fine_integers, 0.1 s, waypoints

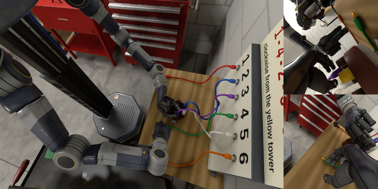R 498 -156 859, -10 8 -99, -4 100 8, 27, tips 15 26 125, 24 68 125, 6 68 126, -10 40 66, -21 39 60. L 564 -59 951, 91 -41 -2, 41 91 0, 24, tips 14 -27 125, 25 -65 125, 6 -66 125, -10 -42 57, -22 -41 53. Base. Camera 546 -274 1586, -24 37 -90, 95 30 -13
49839,-15600,85887,642,-30437,-1233,2715,1539,2570,12465,2360,6794,12544,615,6776,12565,-991,4029,6623,-2095,3919,5976,56435,-5875,95079,3323,15644,-3292,2384,1381,-2663,12468,2475,-6526,12532,619,-6567,12475,-984,-4176,5741,-2179,-4074,5259,0,0,0

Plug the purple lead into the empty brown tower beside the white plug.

49841,-15601,85877,561,-30486,-1247,2769,1554,2579,12466,2356,6789,12546,616,6783,12562,-993,4024,6568,-2130,3994,5838,56441,-5699,95746,3417,15889,-3238,2450,1481,-2663,12468,2375,-6626,12532,633,-6659,12473,-990,-4083,6286,-2084,-3961,5629,-38,16,-1
